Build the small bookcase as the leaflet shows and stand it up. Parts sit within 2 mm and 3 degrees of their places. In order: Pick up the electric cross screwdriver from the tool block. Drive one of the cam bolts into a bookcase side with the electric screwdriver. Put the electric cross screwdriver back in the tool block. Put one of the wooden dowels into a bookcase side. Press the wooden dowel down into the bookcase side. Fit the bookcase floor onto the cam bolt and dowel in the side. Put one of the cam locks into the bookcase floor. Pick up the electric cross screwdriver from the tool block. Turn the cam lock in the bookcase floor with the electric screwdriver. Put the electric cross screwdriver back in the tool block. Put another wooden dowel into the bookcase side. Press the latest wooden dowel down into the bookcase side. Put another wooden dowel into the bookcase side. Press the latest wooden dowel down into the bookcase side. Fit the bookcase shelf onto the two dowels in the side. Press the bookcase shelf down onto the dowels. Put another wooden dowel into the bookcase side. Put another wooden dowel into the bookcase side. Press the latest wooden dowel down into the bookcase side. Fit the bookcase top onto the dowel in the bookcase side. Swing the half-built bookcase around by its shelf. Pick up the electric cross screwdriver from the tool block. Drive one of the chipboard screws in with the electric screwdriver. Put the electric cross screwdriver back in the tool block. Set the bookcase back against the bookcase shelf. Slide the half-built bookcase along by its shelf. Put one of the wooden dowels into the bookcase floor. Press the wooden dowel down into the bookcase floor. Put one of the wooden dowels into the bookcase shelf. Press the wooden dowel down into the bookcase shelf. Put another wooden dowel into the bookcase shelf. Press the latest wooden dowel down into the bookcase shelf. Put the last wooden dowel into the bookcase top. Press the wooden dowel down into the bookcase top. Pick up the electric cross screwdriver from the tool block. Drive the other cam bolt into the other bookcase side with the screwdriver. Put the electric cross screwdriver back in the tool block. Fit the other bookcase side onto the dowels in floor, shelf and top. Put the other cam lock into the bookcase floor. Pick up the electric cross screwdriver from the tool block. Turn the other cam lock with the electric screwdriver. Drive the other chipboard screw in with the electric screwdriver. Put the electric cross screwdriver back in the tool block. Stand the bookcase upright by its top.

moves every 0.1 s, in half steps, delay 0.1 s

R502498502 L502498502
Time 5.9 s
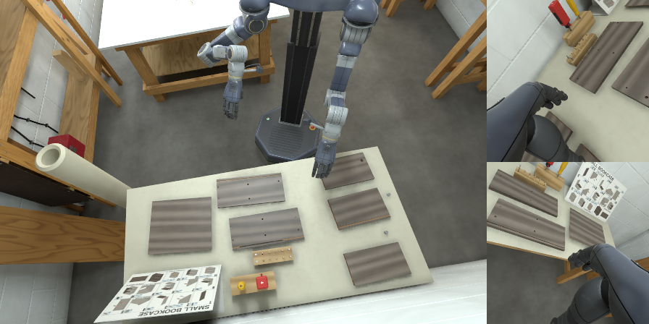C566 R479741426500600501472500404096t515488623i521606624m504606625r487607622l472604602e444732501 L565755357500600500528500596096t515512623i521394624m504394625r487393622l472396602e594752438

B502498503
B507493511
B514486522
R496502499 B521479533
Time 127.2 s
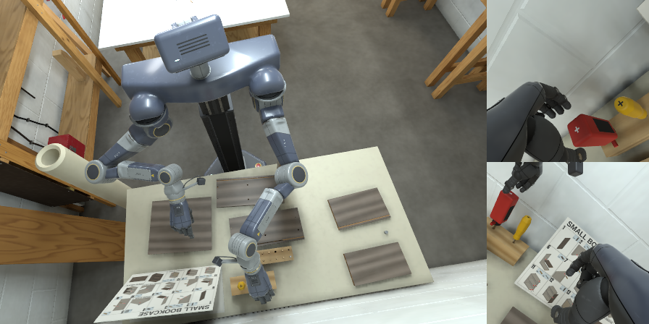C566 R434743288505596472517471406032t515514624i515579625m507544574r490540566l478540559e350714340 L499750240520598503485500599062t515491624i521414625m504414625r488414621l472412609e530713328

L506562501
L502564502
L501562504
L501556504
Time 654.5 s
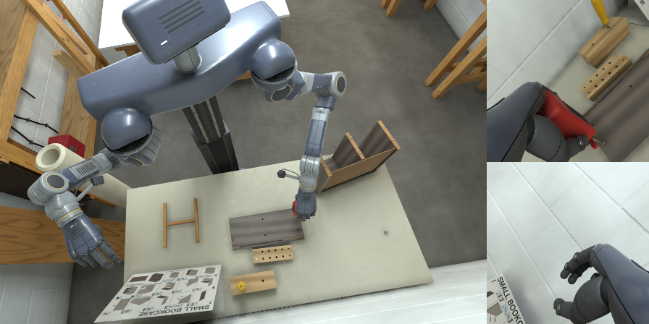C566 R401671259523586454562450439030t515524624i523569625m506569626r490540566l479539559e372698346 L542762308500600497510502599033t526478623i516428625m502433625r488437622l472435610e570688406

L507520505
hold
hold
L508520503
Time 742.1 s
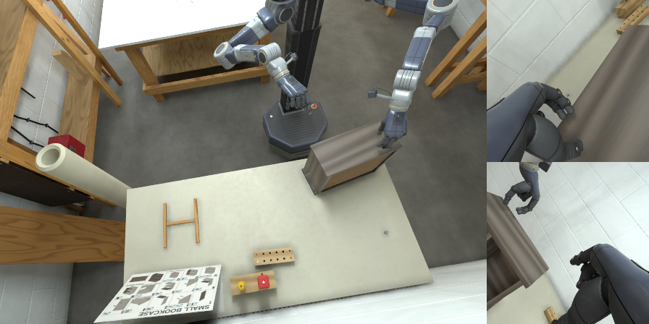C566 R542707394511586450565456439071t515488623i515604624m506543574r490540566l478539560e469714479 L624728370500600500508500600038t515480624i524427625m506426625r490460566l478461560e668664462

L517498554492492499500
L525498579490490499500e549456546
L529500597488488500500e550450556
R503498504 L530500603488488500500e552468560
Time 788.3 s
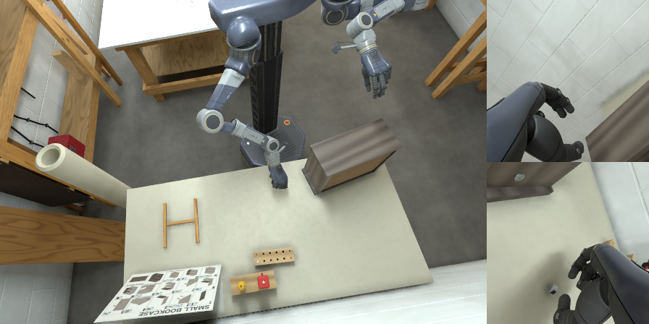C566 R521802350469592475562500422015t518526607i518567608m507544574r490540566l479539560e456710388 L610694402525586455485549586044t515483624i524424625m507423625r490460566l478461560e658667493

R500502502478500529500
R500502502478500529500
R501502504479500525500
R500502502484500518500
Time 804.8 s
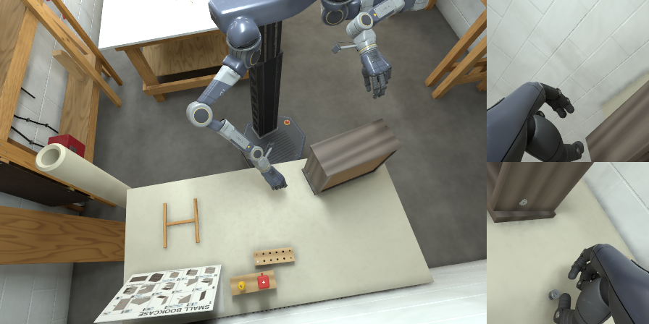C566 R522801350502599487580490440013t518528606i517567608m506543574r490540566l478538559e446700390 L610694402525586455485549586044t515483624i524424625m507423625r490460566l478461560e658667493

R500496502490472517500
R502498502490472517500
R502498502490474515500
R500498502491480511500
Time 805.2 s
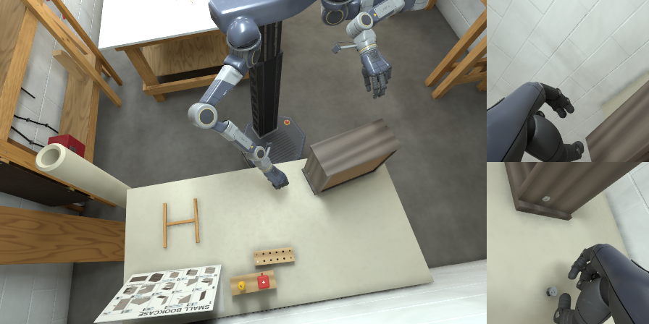C566 R522801350493597479591498459013t518528606i517567608m506543574r490540566l478538559e451694384 L610694402525586455485549586044t515483624i524424625m507423625r490460566l478461560e658667493

R499498504495488507500
R499498504
hold
hold
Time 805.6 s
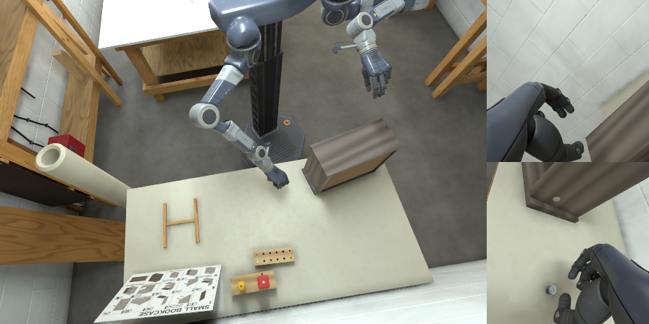C566 R522801350491597476593500464013t518528606i517567608m506543574r490540566l478538559e452692383 L610694402525586455485549586044t515483624i524424625m507423625r490460566l478461560e658667493

R498514502
R498530502500502500500
R498532502
R498526502
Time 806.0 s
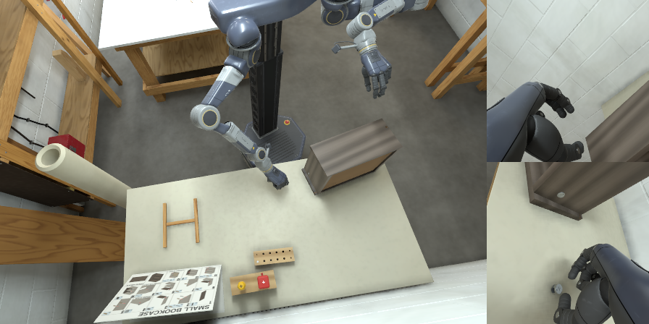C566 R522806350491597476593500463013t518528606i517567608m506543574r490540566l478538559e453697385 L610694402525586455485549586044t515483624i524424625m507423625r490460566l478461560e658667493

R500520502
R500516502
hold
R500502500
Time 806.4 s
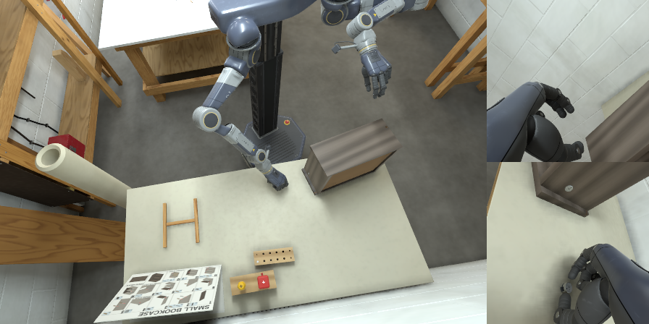C566 R522810350491597476593500463013t518528606i517567608m506543574r490540566l478538559e453701386 L610694402525586455485549586044t515483624i524424625m507423625r490460566l478461560e658667493

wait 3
R498498502
Rt500505500i501495500
hold
Ri500495500
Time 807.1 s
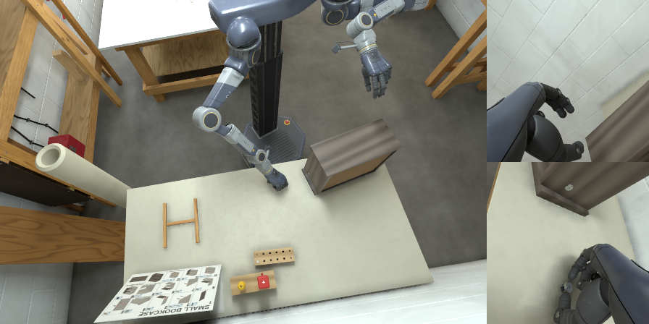C566 R522810350491597476593500463009t518530606i518564608m506543574r490540566l478538559e453701386 L610694402525586455485549586044t515483624i524424625m507423625r490460566l478461560e658667493

Ri500495500
Rt500501500i500495500
Rt500501500i501495500
Rt500499500i500499499
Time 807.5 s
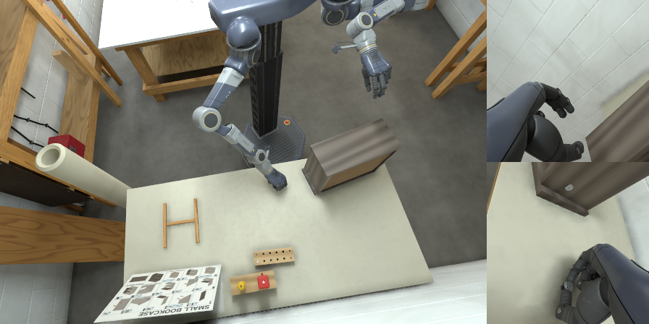C566 R522810350491597476593500463004t518532606i518559608m506543574r490540566l478538559e453701386 L610694402525586455485549586044t515483624i524424625m507423625r490460566l478461560e658667493

Rt501502498i501497497m500500498r500500498l501501499
Rt501506497i501495496m500500497r500500497l501501497
Rm500500497
Rt500506498i501493498m500500497r500500497l501500497
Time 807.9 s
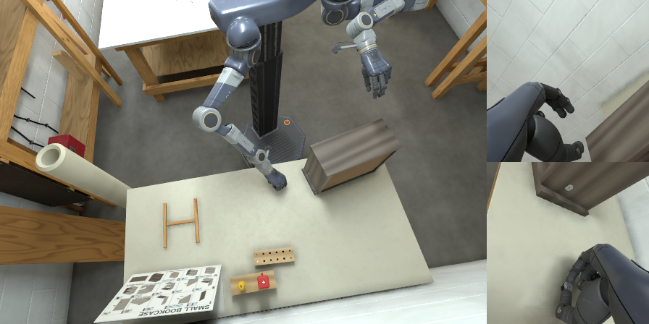C566 R522810350491597476593500463003t518533605i519558607m506544572r490540564l479539557e453701386 L610694402525586455485549586044t515483624i524424625m507423625r490460566l478461560e658667493

Rm500500497r500500497
Rt500506498i501493497m500500497l500500498
Rm500500497r500500497l500500498
hold
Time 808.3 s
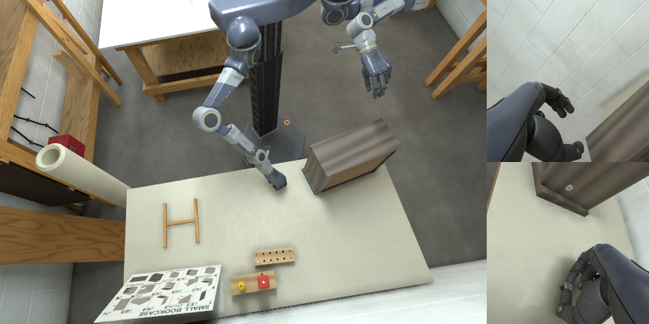C566 R522810350491597476593500463002t518534606i518558608m506544568r490540561l479539555e453701386 L610694402525586455485549586044t515483624i524424625m507423625r490460566l478461560e658667493

R500496502m500500497r500501497l500501498
R500492502e507488491
R500488502
R498484502m500501498r499501498l500501499
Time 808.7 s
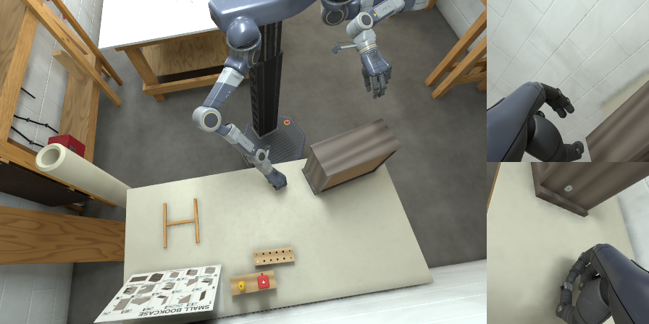C566 R522809350491597476593500463002t518534606i518558608m506544565r490541558l479540552e453699385 L610694402525586455485549586044t515483624i524424625m507423625r490460566l478461560e658667493

R498480502
R498474500
R500472502r500502499l500501499
R500472502
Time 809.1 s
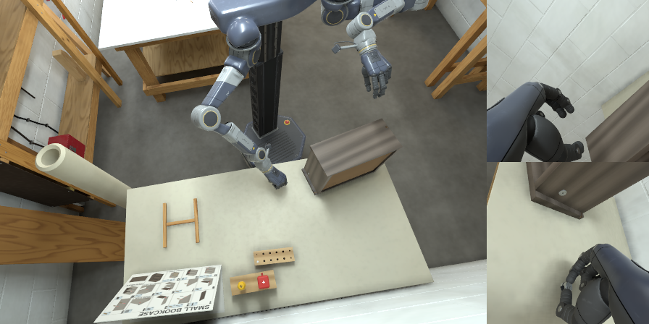C566 R522804350491597476593500463003t518534606i518558608m506545563r490542556l478541551e453694384 L610694402525586455485549586044t515483624i524424625m507423625r490460566l478461560e658667493

R500478502
hold
hold
hold
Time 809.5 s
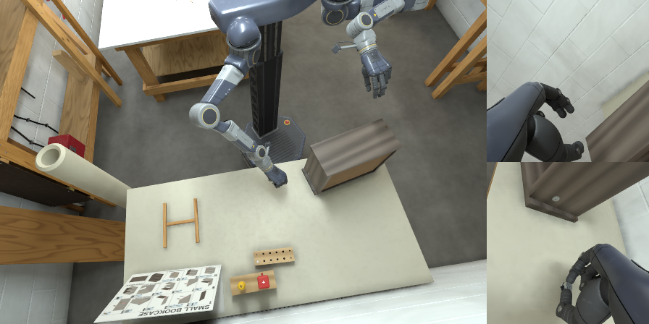C566 R522801350491597476593500463003t518534606i518558608m506545563r490543556l478542551e453691383 L610694402525586455485549586044t515483624i524424625m507423625r490460566l478461560e658667493

hold
Re493510507
Re484516514
Re484522516
R500498502e482522519
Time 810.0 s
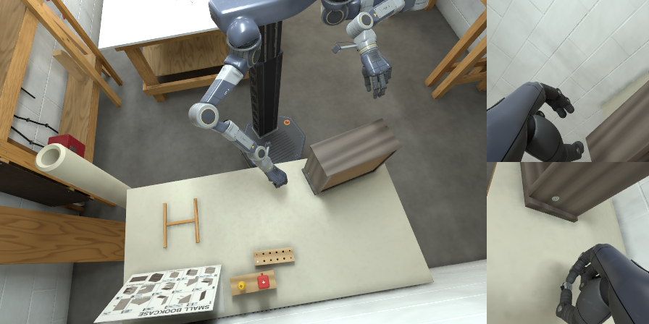C566 R522801350491597476593500463003t518534606i518558608m506545563r490543556l478542551e450695385 L610695402525586455485549586044t515483624i524424625m507423625r490460566l478461560e658667493

Re484522518
Re486522518
R498498500e486522518
Re487524520
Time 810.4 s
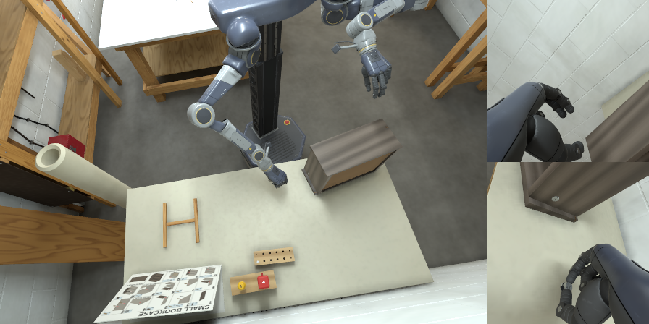C566 R522801350491597477593500463003t518534606i518558608m506545563r490543556l478542551e446699390 L610694402525586455485549586044t515483624i524424625m507423625r490460566l478461560e658667493

Re489528522
R500498502e487532526
Re488536530
Re488538534
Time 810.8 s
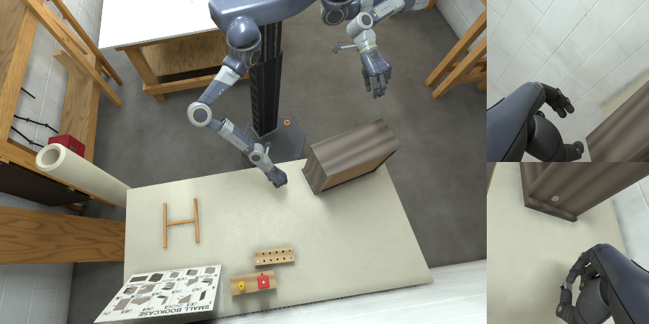C566 R522801350490597477593500463003t518534606i518558608m506545563r490543556l478542551e443706396 L610695402525586455485549586044t515483624i524424625m507423625r490460566l478461560e658667493

Re491546540
Re494552547
R500498500498500500500e498554549
Re502536532
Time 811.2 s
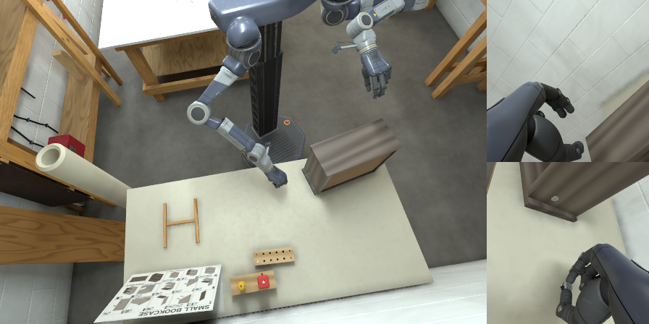C566 R522800350491597477593500463003t518534606i518558608m506545563r490543556l478542551e442717406 L610694402525586455485549586044t515483624i524424625m507423625r490460566l478461560e658667493

Ri502492496
hold
hold
R507492505505504493500 L488516485506506503500
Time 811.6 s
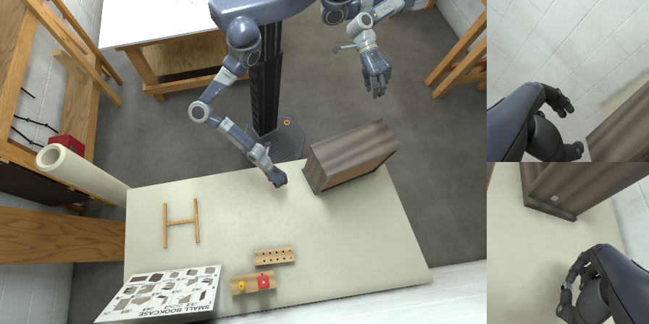C566 R522800350490597476593500463003t518534606i519558608m506545563r490543556l478542551e442719408 L610694402525586455485549586044t515483624i524424625m507423625r490460566l478461560e658667493

R515482510512510486500 L475534467515512504500
R522476511518514481500 L465550450521516505500
R526474513521518477500 L460558441525520507500e488508429
R528472512523518475500 L457562437525520509500e486510429
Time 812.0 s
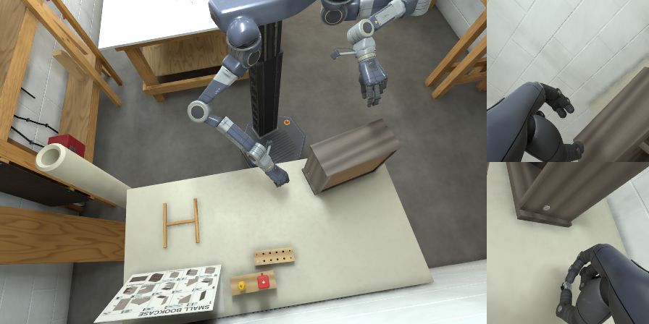C566 R526797352500599486589494455003t518534606i519558608m506545563r490543556l478542551e441717407 L604703394518592464492538592044t515483624i524424625m507423625r490460566l478461560e657669481

R528470512523518477500 L458562439525520509500e483512430
R528468512523516477500 L456562439525522509500e478520428
R528468512523516475500e501510510 L456562439525522509500e472522427
R528468510523516475500e502516514 L458562439525520509500e468522428
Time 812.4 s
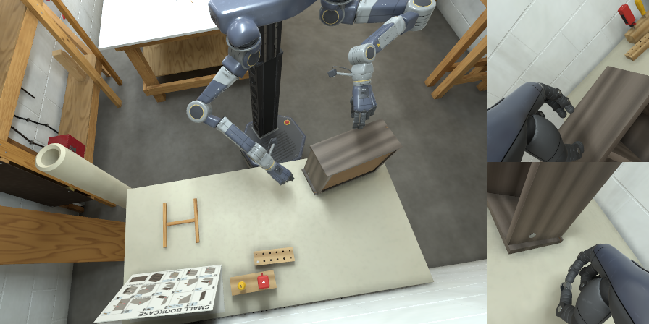C566 R533790355517598503580488442003t518534606i519558608m506545563r490543556l478542551e441718408 L594718380508598481505518598044t515483624i524424625m507423625r490460566l478461560e652672464

R528468512523516475500e504516512 L460560441523520509500e464526430
R528466510523516475500 L465550450519516508500
R528464510523514475500 L475536463515512506500
R528464510523514475500 L488518483506508503500
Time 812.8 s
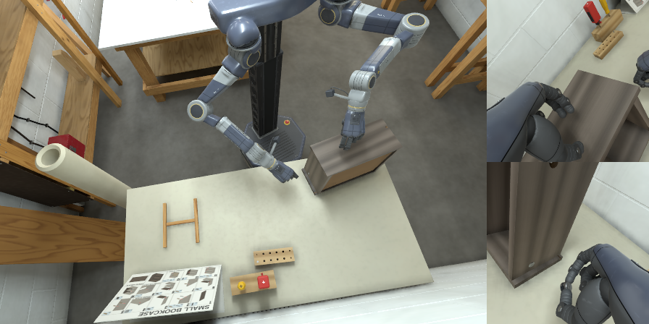C566 R540783357537591516570484430003t518534606i519558608m506545563r490543556l478542551e441721411 L585730368501600498518502598044t515483624i524424625m507423625r490460566l478461560e644678451

R525464509523514475500 L496504499
R525462509523514475500
R525462509523514475500
R525462507523514475500
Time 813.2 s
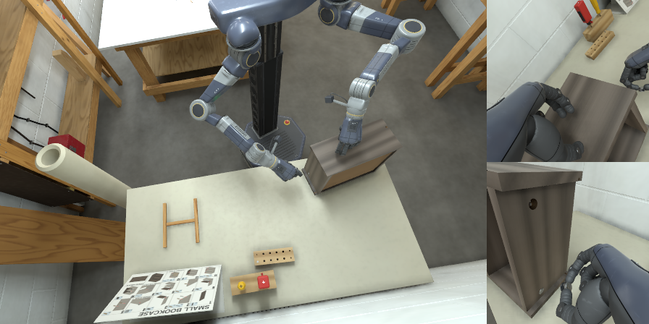C566 R546775359556579526559485420003t518534606i519558608m506545563r490543556l478542551e443726415 L584732367500600500520500598044t515483624i524424625m507423625r490460566l478461560e644678451

R525462505523512475500
R523460503523512473500e514518512
R523460505523512473500e512518513
R521458503523512473500e514522516
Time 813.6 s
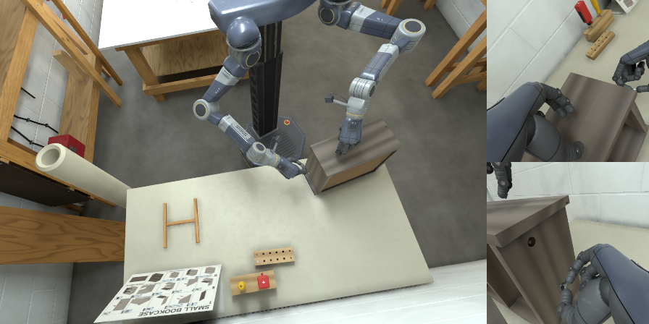C566 R552766360573560532548489413003t518534606i519558608m506545563r490543556l478542551e445730419 L584732367500600500520500598044t515483624i524424625m507423625r490460566l478461560e644678451

R521458503523510473500
R519458504523510473500
R517460504521510475500
R514466502517510478500
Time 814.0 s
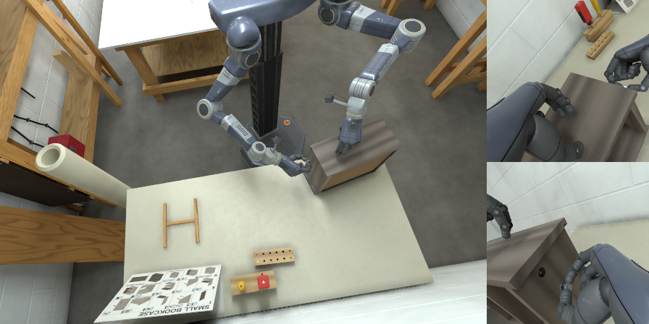C566 R557756360586538535539496408003t518534606i519558608m506545563r490543556l478542551e449735423 L584732367500600500520500598044t515483624i524424625m507423625r490460566l478461560e644678451

R512474500514508482500
R506486501509504491500
hold
hold
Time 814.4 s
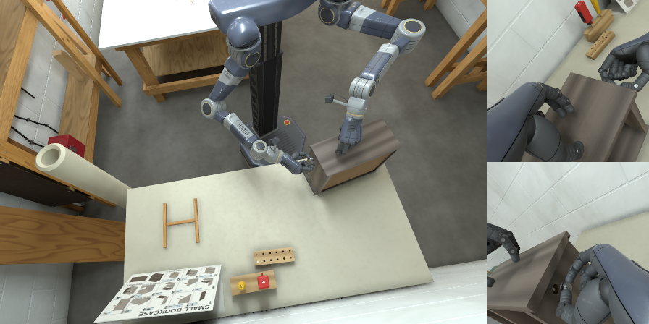C566 R559751360591526533534500406003t518534606i519558608m506545563r490543556l478542551e451737425 L584732367500600500520500598044t515483624i524424625m507423625r490460566l478461560e644678451

hold
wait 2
R501498506t501505498i500492495
hold
hold
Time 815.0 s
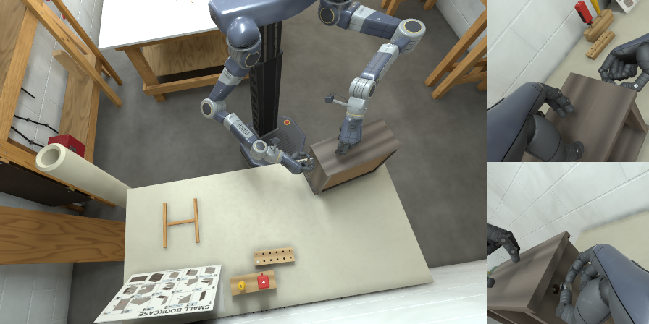C566 R559751360591526533534500406003t518534606i518558608m506545563r490543556l478542551e451737425 L584732367500600500520500598044t515483624i524424625m507423625r490460566l478461560e644678451

R500500502t500503499i501494496
Rt500501500i501496498r500500501l500500501
R503498504m500500501r500499502l501499501
R513496508498500502500t500502499m500500502l501499502
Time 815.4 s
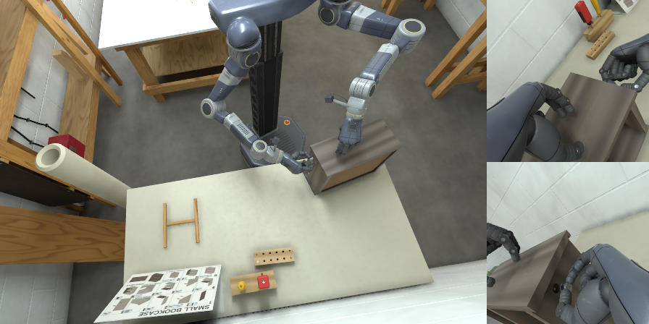C566 R559751360591526533534500406003t519533607i518558608m506545563r490543556l478542551e451737425 L584732367500600500520500598044t515483624i524424625m507423625r490460566l478461560e644678451

R524494515497498504500
R522494513
R515496508
R509498507e500494488
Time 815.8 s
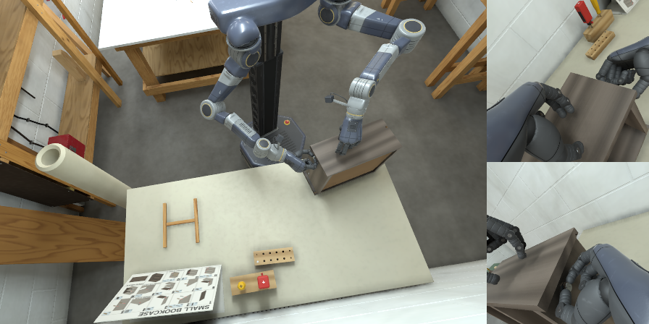C566 R563751361590528534535500406003t518533606i519558608m506545565r490542558l479541553e451736422 L584732367500600500520500598044t515483624i524424625m507423625r490460566l478461560e644678451

R509498507500500500500t500503499i501496497e501494490
R509498507i501495497
R509498507t501504498m500500499r500500499l500500499
Rt501505498i501494497
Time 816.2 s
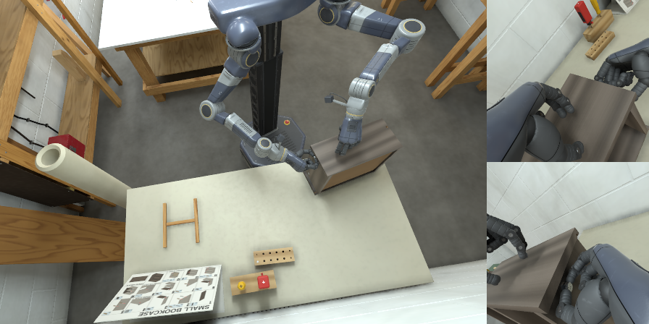C566 R564751362590528533535500406003t518533606i519558607m506545565r490542558l479541553e451735421 L584732367500600500520500598044t515483624i524424625m507423625r490460566l478461560e644678451

Rt501506498i501493497m500500498r500501498l500501499
Rl500501499
hold
Rt500506497
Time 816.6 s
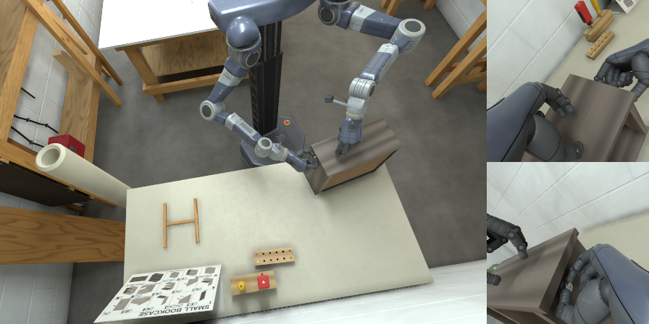C566 R564751362590528533535500406003t518533606i519557608m506545563r490543556l478542551e451735421 L584732367500600500520500598044t515483624i524424625m507423625r490460566l478461560e644678451

R501500504
R498500502
R494498501t501505498i501494497
R492498501t501502499i501496498
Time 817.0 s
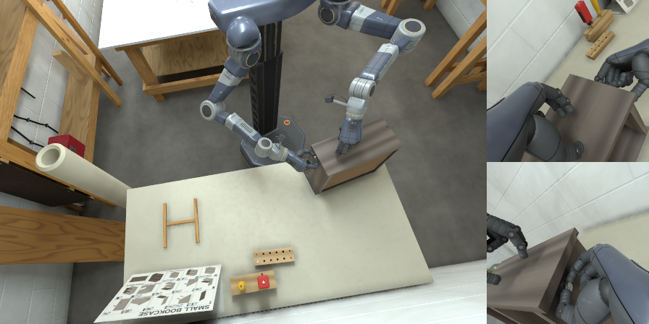C566 R564751362590528534535500406003t518534606i518558608m506545563r490543556l478542551e451736421 L584732367500600500520500598044t515483624i524424625m507423625r490460566l478461560e644678451

R490498499t500502499m500500501r500500501l501499501
R488498498i501497498m500500502r500499502
R485500496l501499502
R488500498m500500502
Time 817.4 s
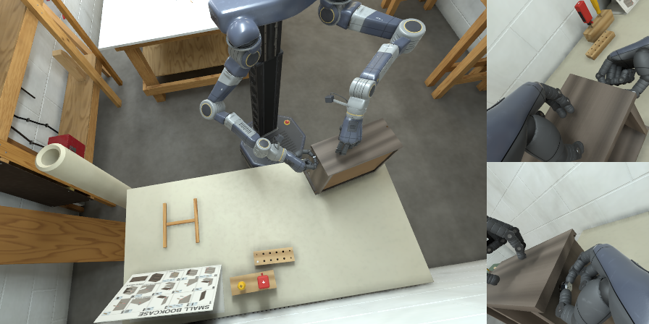C566 R562751361590528534535500406003t518534606i519558608m506545564r490542557l479541552e450736423 L584732367500600500520500598044t515483624i524424625m507423625r490460566l478461560e644678451

R492498499
hold
hold
hold
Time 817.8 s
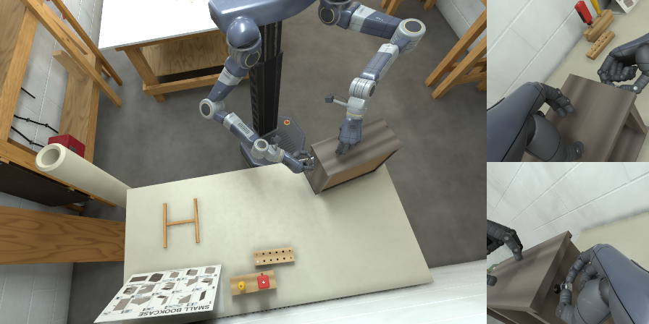C566 R560751360590528533535500406003t518534606i519558608m506545566r490542558l479541553e450736423 L584732367500600500520500598044t515483624i524424625m507423625r490460566l478461560e644678451

R477498495498500502500
R456500488495498507500
R456512486488496518500e474476489
R469526492481494525500e473468475
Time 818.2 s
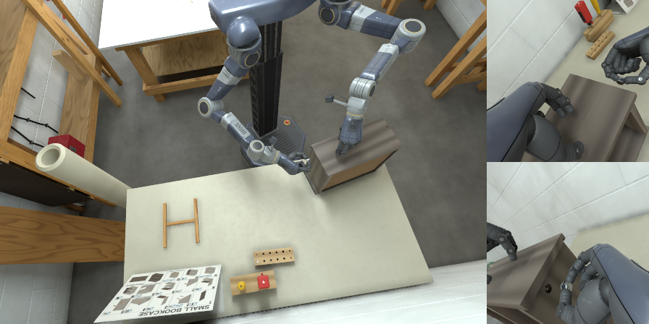C566 R553752358587536533536498407003t518534606i519558608m506545566r490542558l479541553e446733423 L584732367500600500520500598044t515483624i524424625m507423625r490460566l478461560e644678451

R477532497478492529500e476468473
R481532496478492529500e480470472
R484530498478492529500e482468472
R481530496478492529500
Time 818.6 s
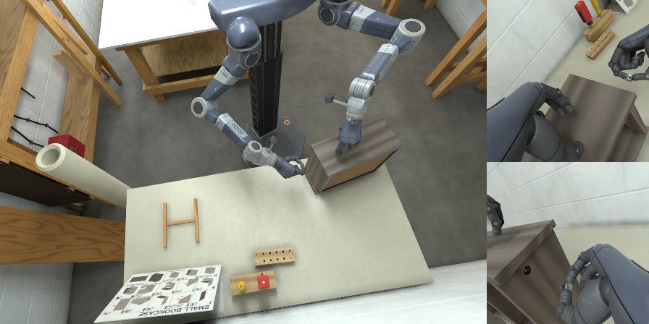C566 R548760357575559530543491410003t518534606i519558608m506545566r490542558l479541553e442726418 L584732367500600500520500598044t515483624i524424625m507423625r490460566l478461560e644678451

R479532497477492527500
R479534497477492527500
R482534498477490527500
R482532498477490527500e494466469
